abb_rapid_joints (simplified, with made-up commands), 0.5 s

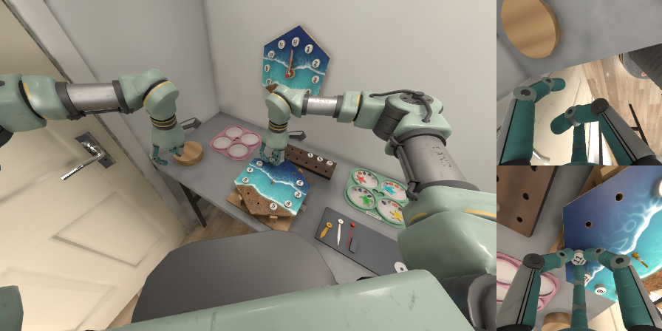R joints 91 34 -97 94 -121 100 70, 528 -172 79, 0 0 -100, -76 65 0, 17, tips 0 -17 146, 13 8 146, -15 9 146. L joints 105 31 -105 102 -121 105 -84, 519 176 151, 10 17 -98, -49 -85 -19, 46, tips 0 -28 102, 28 -16 147, -28 -16 147. Torso joints 378. Base. Camera 104 -12 559, 64 -10 -76, -15 -99 0
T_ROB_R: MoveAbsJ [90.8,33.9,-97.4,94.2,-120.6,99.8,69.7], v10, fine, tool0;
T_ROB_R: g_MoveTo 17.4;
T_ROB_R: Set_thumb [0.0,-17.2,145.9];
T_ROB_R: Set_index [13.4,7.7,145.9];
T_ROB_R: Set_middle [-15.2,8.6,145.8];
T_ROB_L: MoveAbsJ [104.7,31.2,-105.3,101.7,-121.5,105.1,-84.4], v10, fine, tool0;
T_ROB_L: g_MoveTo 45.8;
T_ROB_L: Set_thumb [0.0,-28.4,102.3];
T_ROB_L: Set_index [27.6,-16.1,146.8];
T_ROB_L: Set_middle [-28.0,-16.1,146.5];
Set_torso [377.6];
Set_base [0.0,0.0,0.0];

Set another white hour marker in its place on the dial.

T_ROB_R: MoveAbsJ [90.0,33.9,-97.5,94.0,-121.0,99.1,70.0], v20, fine, tool0;
T_ROB_R: g_MoveTo 2.4;
T_ROB_R: Set_thumb [0.0,-8.2,141.9];
T_ROB_R: Set_index [1.6,1.2,139.5];
T_ROB_R: Set_middle [-2.8,1.7,139.2];
T_ROB_L: Set_thumb [0.0,-28.3,101.8];
T_ROB_L: Set_index [27.5,-16.5,146.7];
T_ROB_L: Set_middle [-27.9,-16.9,146.8];
Set_base [-0.1,0.0,0.0];
